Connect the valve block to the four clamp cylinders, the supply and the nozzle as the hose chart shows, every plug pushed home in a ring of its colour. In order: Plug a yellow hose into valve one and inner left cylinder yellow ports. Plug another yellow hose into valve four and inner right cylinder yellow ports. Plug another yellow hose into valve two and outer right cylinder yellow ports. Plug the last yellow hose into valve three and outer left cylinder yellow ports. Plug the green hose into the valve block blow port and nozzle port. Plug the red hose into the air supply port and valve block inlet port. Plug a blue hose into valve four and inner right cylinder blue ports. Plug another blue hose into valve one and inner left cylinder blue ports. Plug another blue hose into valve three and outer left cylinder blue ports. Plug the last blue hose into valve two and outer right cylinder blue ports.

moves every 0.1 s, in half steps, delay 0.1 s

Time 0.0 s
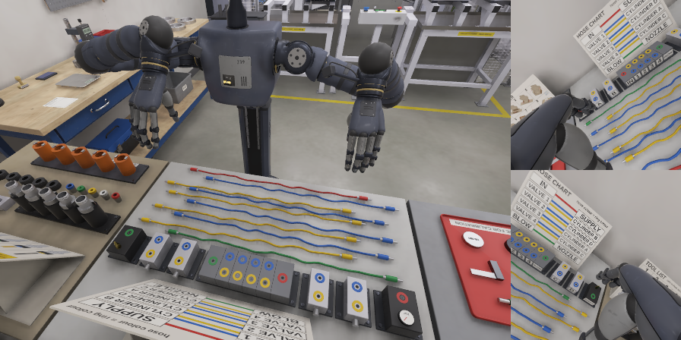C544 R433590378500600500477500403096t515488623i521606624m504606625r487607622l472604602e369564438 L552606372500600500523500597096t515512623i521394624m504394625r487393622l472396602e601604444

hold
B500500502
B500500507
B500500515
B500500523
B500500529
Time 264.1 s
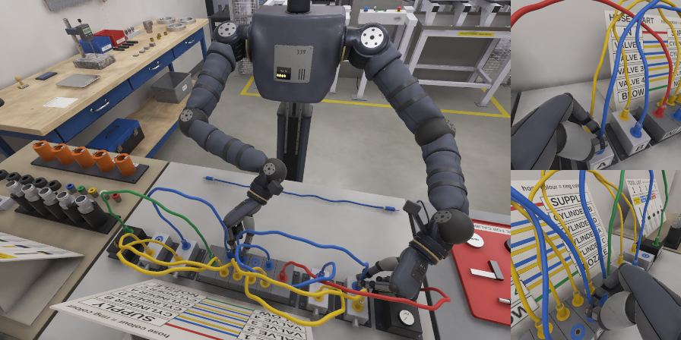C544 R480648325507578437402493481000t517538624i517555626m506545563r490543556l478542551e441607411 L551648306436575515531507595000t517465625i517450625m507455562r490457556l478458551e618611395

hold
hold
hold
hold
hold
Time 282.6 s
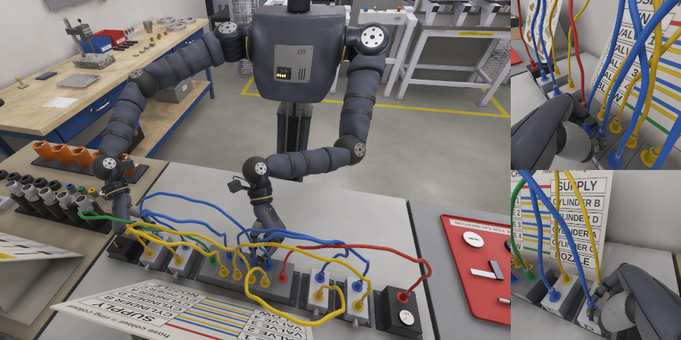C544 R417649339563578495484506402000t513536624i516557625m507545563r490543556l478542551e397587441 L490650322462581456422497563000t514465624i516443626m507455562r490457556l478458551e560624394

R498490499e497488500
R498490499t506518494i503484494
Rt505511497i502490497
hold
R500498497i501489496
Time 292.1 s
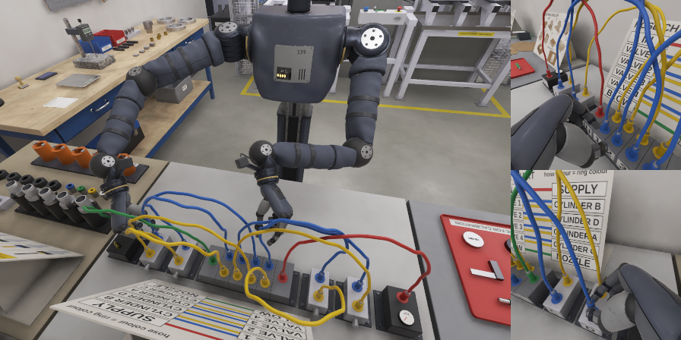C544 R417647339563578495484507402001t514535624i516558625m507545563r490543556l478542551e397585441 L497643337464577448422507563010t515472624i515435625m507458573r490459564l479461559e569629397

R497500500 L494506545500512500500r500500502
L477512520500524500500
R500500500 L470514507502530501500i500501500m500499501r500500501
L465514507502534501500
L464514505502534501500
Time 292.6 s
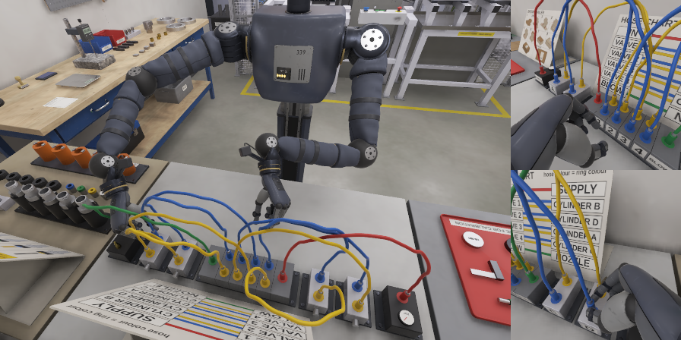C544 R417648339563578495484506402001t514535624i516558625m507545563r490543556l478542551e397585441 L491646344454578457437506578010t515471624i515435625m506457574r490460566l479461560e574631399

L462514507502534501500
L462512507503536502500e518490489
L464514505503536502500e518488486
L464514505502534501500e514490488
L462512504502534501500
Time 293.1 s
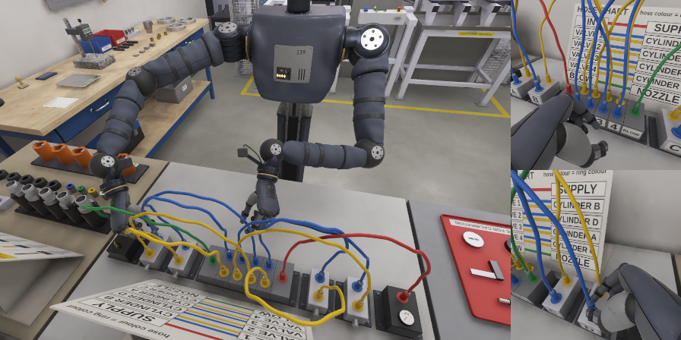C544 R417648339563578495484506402001t514535624i516558625m507545563r490543556l478542551e397585441 L479650346441578478469504595010t515471624i515435625m506457574r490460566l479461560e577629396

L462512504502536501500
L461514506503536500500
L461514506503536500500
L461514506502534501500
L466512505502530501500
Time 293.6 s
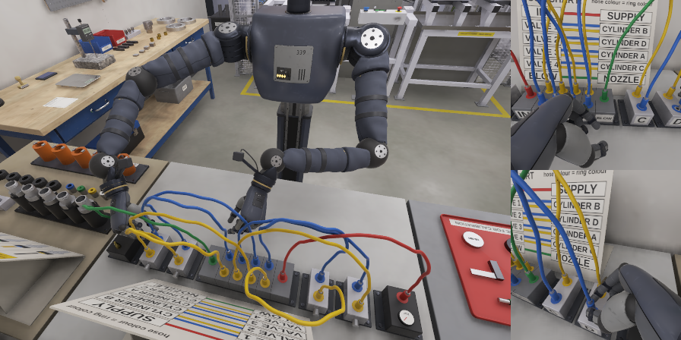C544 R417648339563578495484506402001t514535624i516558625m507545563r490543556l478542551e397585441 L469654348437578498498502600010t515471624i515435625m506457574r490460566l479461560e577625393

L472508504502526501500e496478482
L478508503502520501500
L484506501500514500500
L490502503500508500500
hold
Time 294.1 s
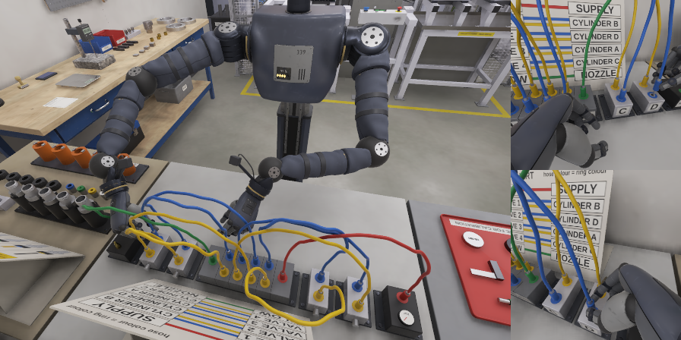C544 R417648339563578495484506402001t514535624i516558625m507545563r490543556l478542551e397585441 L463655350438578509515501599010t515471624i515435625m506457574r490460566l479461560e576622390

Rt501511497 L500500500
hold
hold
R501500498
R504502498
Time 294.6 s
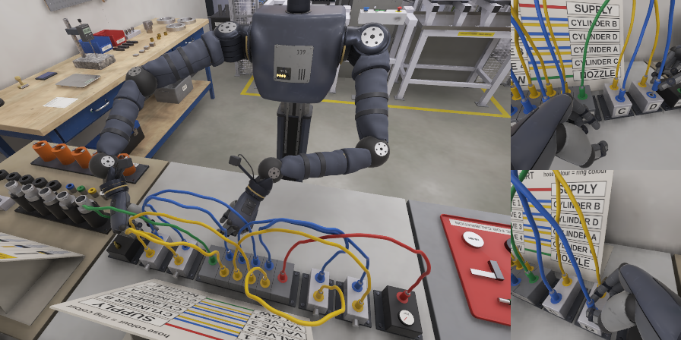C544 R417648339563578495484506402002t513535624i516558625m507545563r490543556l478542551e397585441 L463655349438578509515501599010t515471624i515435625m506457574r490460566l479461560e576622390

R504502498
R503504500
R500506500
R500508500
R500510500
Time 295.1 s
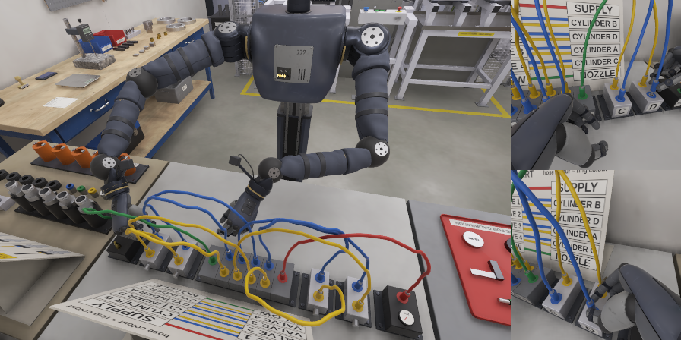C544 R418649339563578495484506402002t513535624i516558625m507545563r490543556l478542551e397586441 L463655350438578509515501599010t515471624i515435625m506457574r490460566l479461560e576622390

R502510501
Rt502513496i502488496
Rt502515495i502485495
Rt503518494i503483493
Rt502520492i503480491
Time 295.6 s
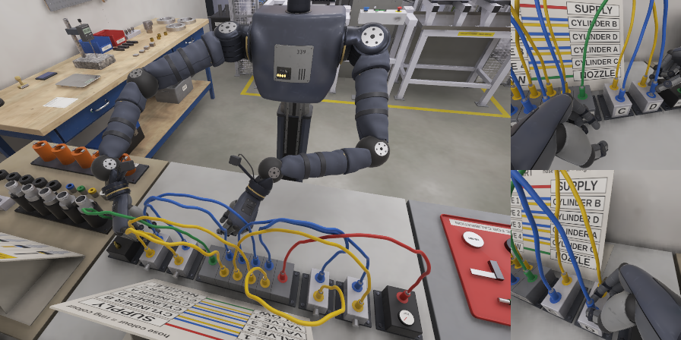C544 R418649339563578494483506402001t514535624i516557625m507545563r490543556l478542551e397586440 L463655350438578509515501599010t515471624i515435625m506457574r490460566l479461560e576622390

R500506503t503523491i504478490
Rt503525489i505477489
Rt503525490
hold
R499506502500498497500t503526489i505475488
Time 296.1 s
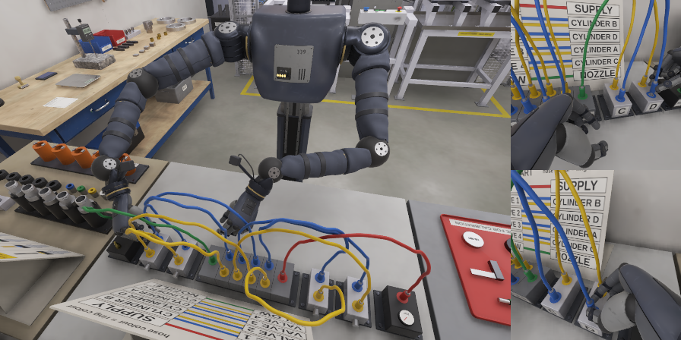C544 R418650339563578494484506402001t514536624i516557625m507545563r490543556l478542551e397586441 L463655350438578509515501599010t515471624i515435625m506457574r490460566l479461560e576622390

R496506502494500488500t503527488
R494508505492500481500i505475487
R492510504494500485500t504527488
R499512502495500494500
R500518500494500498500
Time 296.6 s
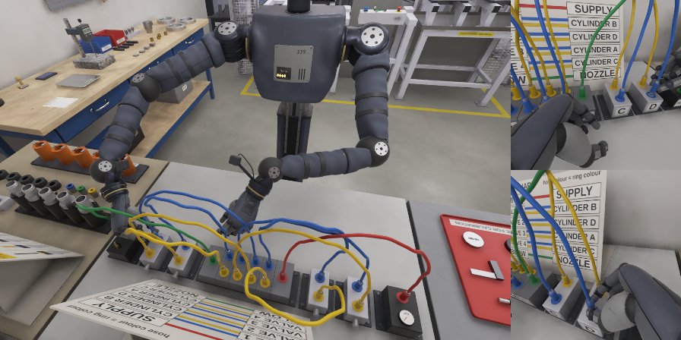C544 R417650339569572490484501401000t514536624i516557625m507545563r490543556l478542551e398591442 L463655350438578509515501599010t515471624i515435625m506457574r490460566l479461560e576622390

R500522500494500498500
R502522501
hold
hold
Rt500526488i505474487
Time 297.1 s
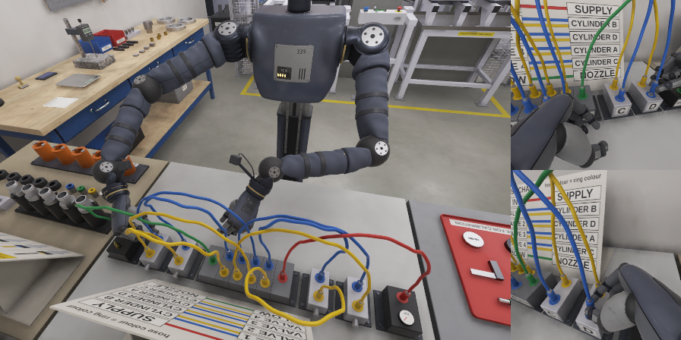C544 R416650339569572488484499401000t517536624i516557625m507545563r490543556l478542551e398593442 L464655350438578509515501599010t515471624i515435625m506457574r490460566l479461560e576622390

hold
hold
hold
hold
R505512504499500502500
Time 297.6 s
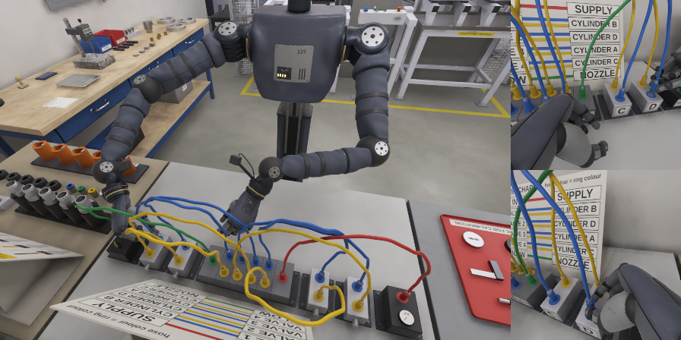C544 R416650339568572488484499401000t516536624i516557625m507545563r490543556l478542551e398593442 L464655350437578509515501599010t515471624i515435625m506457574r490460566l479461560e576622390

R506506505495500506500
R505508504495500504500t499526489
R500510503496500499500
R500518503494500498500
R499524502493500500500
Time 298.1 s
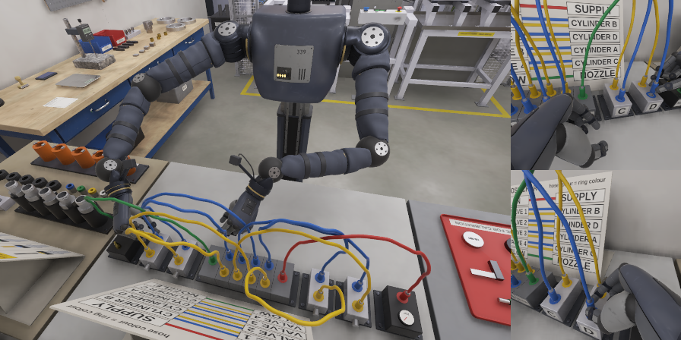C544 R417651339566574485484494401000t515536624i516557625m507545563r490543556l478542551e397593445 L464655350437578509515501599010t515471624i515435625m506457574r490460566l479461560e576622390

hold
hold
hold
hold
hold
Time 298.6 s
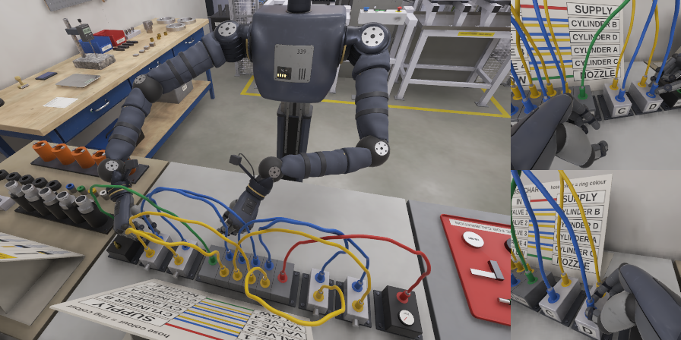C544 R417651339565574483484492402000t515536624i516557625m507545563r490543556l478542551e397594445 L464655350437578509515501599010t515471624i515435625m506457574r490460566l479461560e576622390

hold
hold
hold
hold
R501508498507500498500t499520492i504480491
R501500498512500497500t499507498i501493498
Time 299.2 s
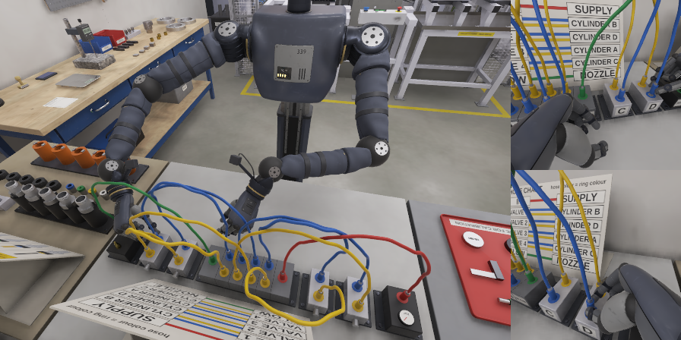C544 R417651340565575485484494401001t515536624i516557625m507545563r490543556l478542551e397593445 L464655350438578509515501599010t515471624i515435625m506457574r490460566l479461560e576622390

R504490498510500497500t500499500i500501500
R503482500506500499500t501498500i500502500
R504474501t501498500i500503500
R504474501502500501500
R503484502
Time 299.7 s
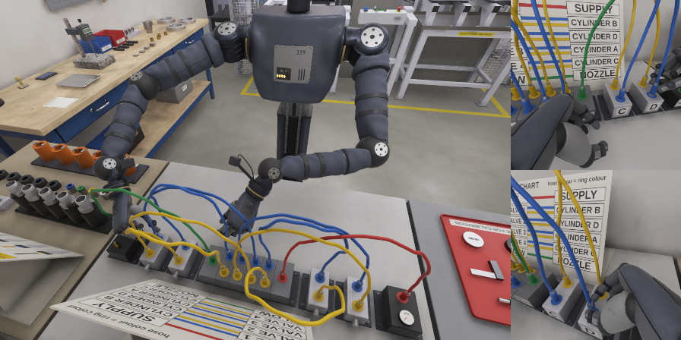C544 R418647339565575489484499401005t515532624i516560625m507545563r490543556l478542551e396588444 L463655349438578509515501599010t515471624i515435625m506457574r490460566l479461560e576622390

R500494500502500501500t500499500m500500503r500499502l500499501
Ri499501500m500499507r500498506l501498505
Rt500499500m500497506r500499505l500498504
Rm499499506r500499503l501498505
R502500501m499501504r500498503l501499504
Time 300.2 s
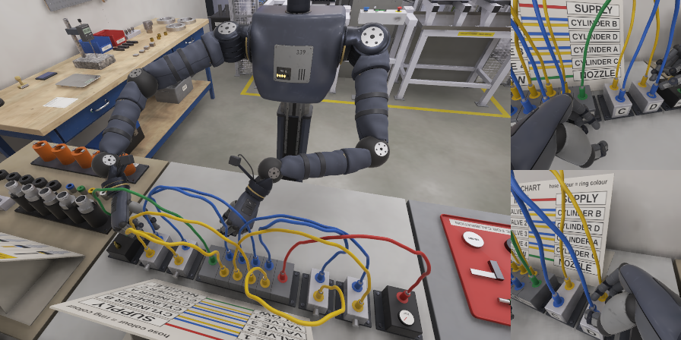C544 R418646339565576489484500401006t515531624i515562625m507543569r490541561l478540555e396588444 L463655349438578509515501599010t515471624i515435625m506457574r490460566l479461560e576622390

Rm500501504r500498503l501500504
Rm500500502r500499503l500500502
Rt500503500i500496500m500500502r500501503l500500501
R501500498t500504500m500500501
R504500498t500504500i501495500
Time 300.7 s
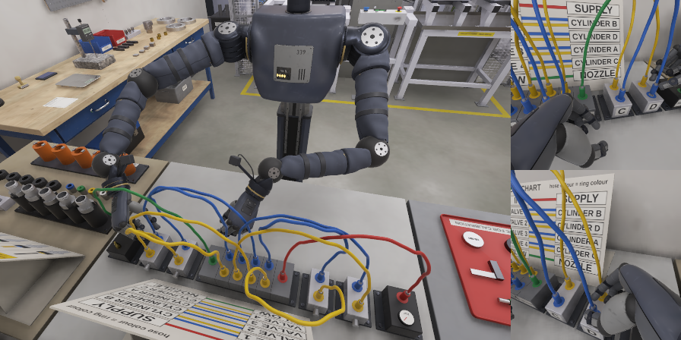C544 R418646339565576489484500401003t515534624i516559625m506544574r490540566l478539559e396588444 L463655349438578509515501599010t515471624i515435625m506457574r490460566l479461560e576622390

Rt500504500i501495500
Rt500504500i501495500
R498500499t500504500i500495500
R496502499t500499500i501494499
R496508499497500500500t500505498i501494498
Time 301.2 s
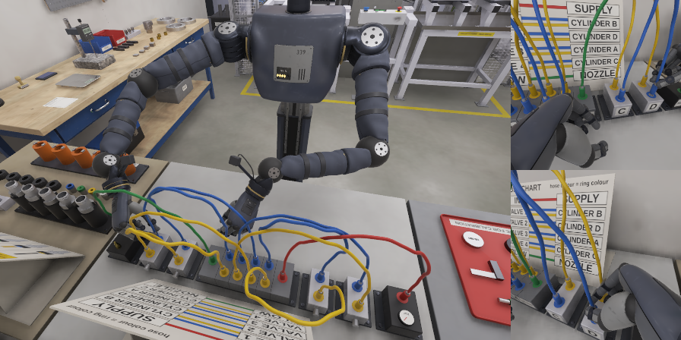C544 R418646339565575489484500401000t515536625i516555626m506544574r490540566l478539559e396588444 L463655350438578509515501599010t515471624i515435625m506457574r490460566l479461560e576622390

R494514501493500502500t501512496i502489496m500500497r500500497l500500498
R494514501t501517495i502485494l501500497
Rt501519494i503483493m500500497r500500497
Rt501520493i503481492m500500497r500500497l501501497
Rt501522491i502478490m500500497r500500497
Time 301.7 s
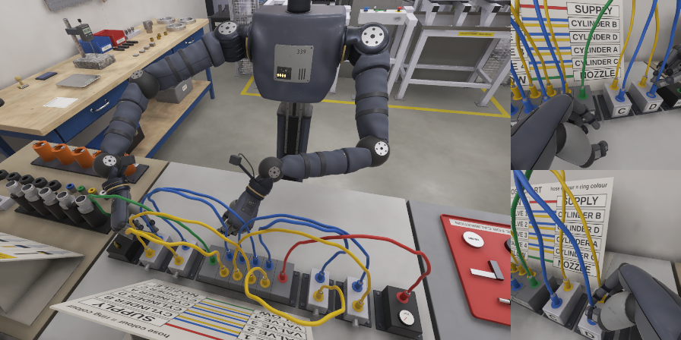C544 R417647339564576487484496401000t518537625i521553626m506544571r490540563l479539557e396589444 L464655350438578509515501599010t515471624i515435625m506457574r490460566l479461560e576622390

R500510500t498523491m500500497r500500497l500500498
R502510501500500500500m500500497r500500497l500500498
Ri502478490m500500497l500501498
Rt501522491m500500497r500501498l500501498
R497516500500500500500m500500497r500501498l500501498
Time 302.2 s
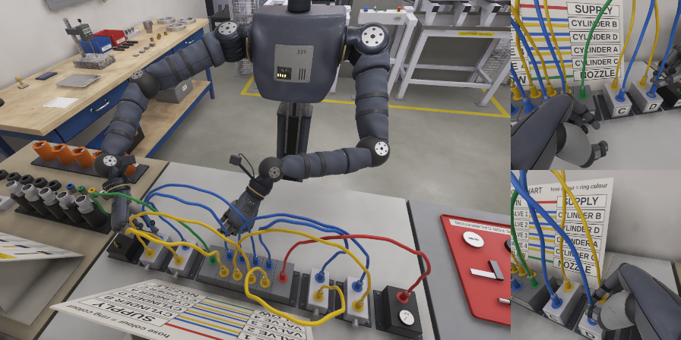C544 R417646339564575486484496401000t516538624i517553626m506544566r490540559l479540553e396589445 L464655350438578509515501599010t515471624i515435625m506457574r490460566l479461560e576622390

R498524503494500501500m500501498
R496532505490500503500r500501499l500501499
R496540505489500504500m500501499
R496546505490500503500r500501499
R498544506r499501499
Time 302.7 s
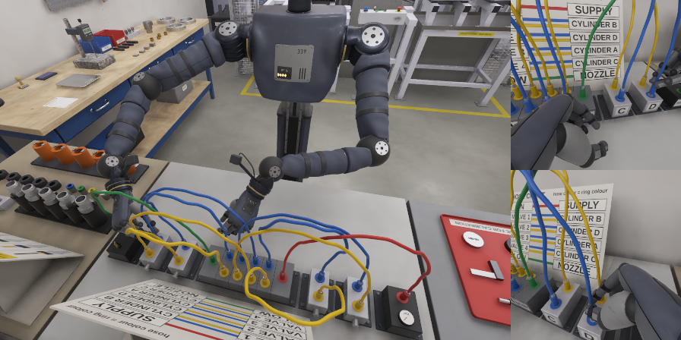C544 R417647339564574478484486402000t518538624i517554626m506545563r490542556l478542551e396594447 L464655350437577508515501599010t515471624i515435625m506457574r490460566l479461560e576622390

Rr499501499
R500542500
R498534496r500501500
R495532496
R494532495
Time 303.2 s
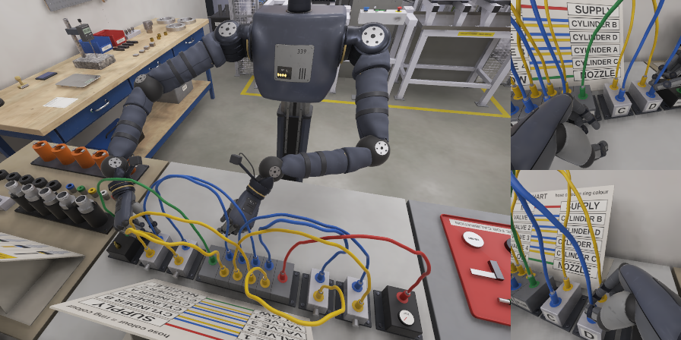C544 R418649339564574478484485402000t518538624i517554626m506545563r490543556l478542551e397595447 L464655350437578508515501599010t515471624i515435625m506457574r490460566l479461560e576622390

R491532498
R490530500
R494520498509500502500
R497512498513500500500
R497510498511500498500
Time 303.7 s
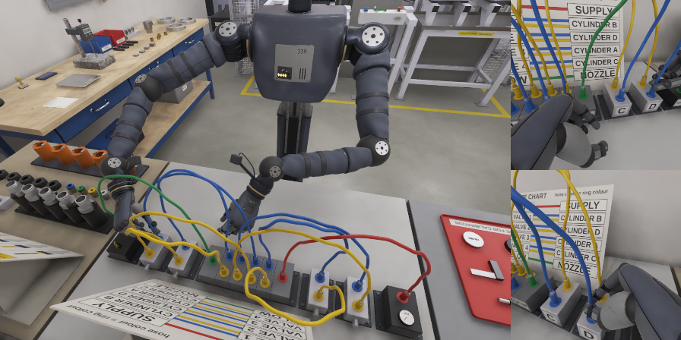C544 R418649339564575481484489402000t518538624i517554626m506545563r490543556l478542551e396593446 L464655350437578508515501599010t515471624i515435625m506457574r490460566l479461560e576622390

R496508499507500500500
R496508499
hold
hold
hold
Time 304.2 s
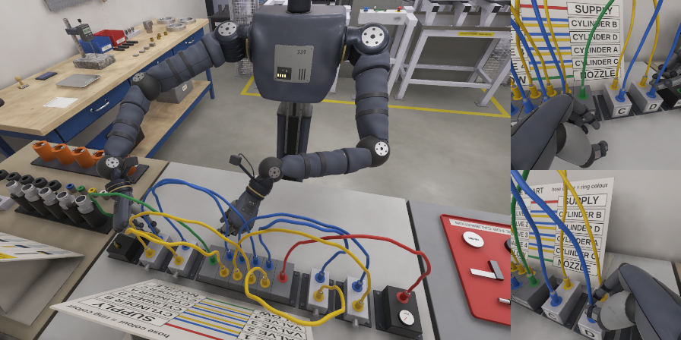C544 R418648339564575484484493402000t518538624i517554626m506545563r490543556l478542551e396592446 L464655350438578509515501599010t515471624i515435625m506457574r490460566l479461560e576622390

hold
hold
hold
hold
hold
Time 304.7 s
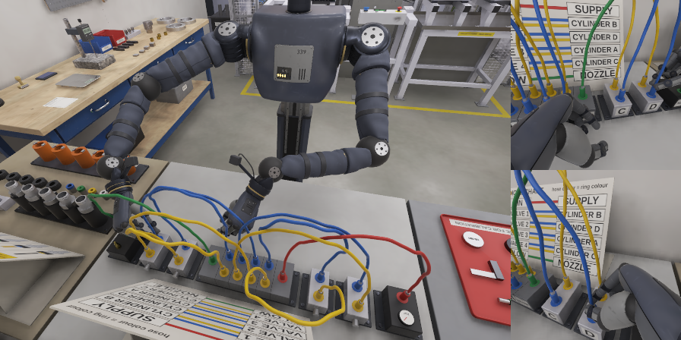C544 R418648339564575484484493402000t518538624i517554626m506545563r490543556l478542551e396592446 L464655350438578509515501599010t515471624i515435625m506457574r490460566l479461560e576622390

hold
hold
hold
hold
hold
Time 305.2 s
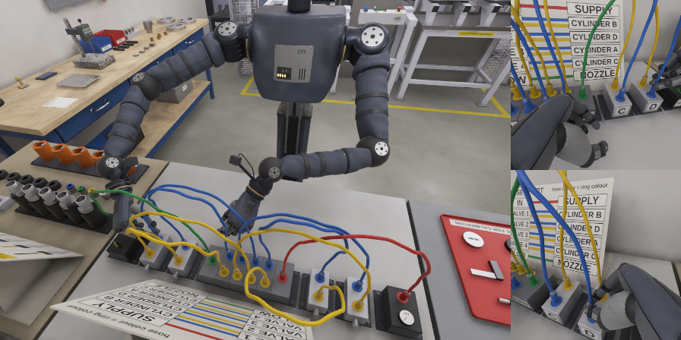C544 R418648339564575484484493402000t518538624i517554626m506545563r490543556l478542551e396592446 L464655350438578509515501599010t515471624i515435625m506457574r490460566l479461560e576622390

hold
hold
hold
R496504499 Lt500503500i500497500
R493498500t499516494i502483492m500499502r500500501l501499501 L500502500t500505500i500495500
R479486502t498501498i500499497m500498507r500499502l501498504 L502502511
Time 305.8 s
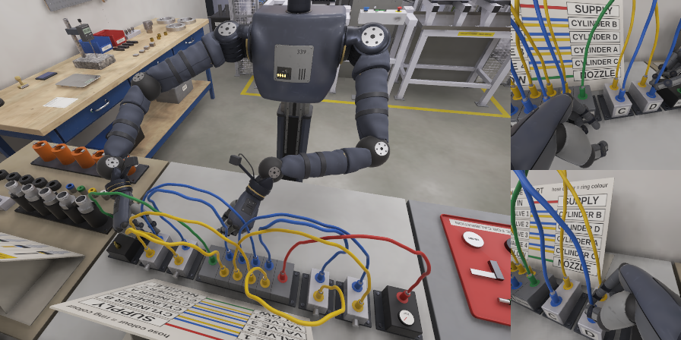C544 R418648339564575484484493402000t517538624i517554626m506545563r490543556l478542551e396592446 L464655350438578509515501599012t515473624i515434625m506457574r490460566l479461560e576622390

R466476509t498488500i499514500m500497507r500498505l500499505 L505500526
R467470538t498485501i499515500m500500507r500498508l500498507 L512498551
R482474574t499487501i499514501m500501505 L516498572501502498500
R502484594502502504500t500494500r500499504e463462590 L517498575501504496500e522516514
R517492598504504505500t500499500i500501500m500500502r500500502e469456589 L519498564499504494500e518508509
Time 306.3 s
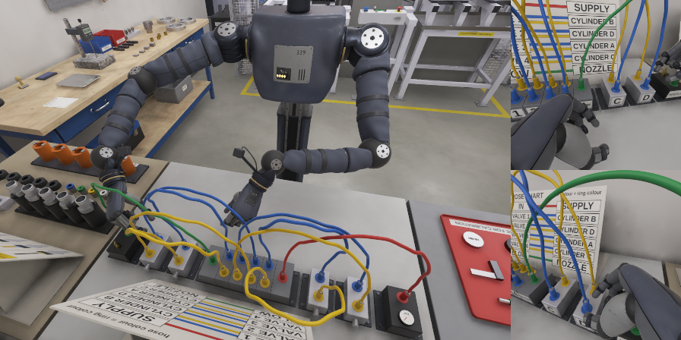C544 R413643352563576484483493402018t515524624i515570626m507544573r490540565l478539559e390585460 L467655364439579510516500599017t515476624i515431625m506456574r490460566l479461560e581626394

R520496597505504506500 L521496556499504494500e517506508
R516494596504504508500 L522494551500504493500e516504505
R513490597504502508500 L523492547499504492500e514502501
R513488597507502508500 L523490547499506492500e514500501
R510488597507504508500 L527488545499506492500e514498501
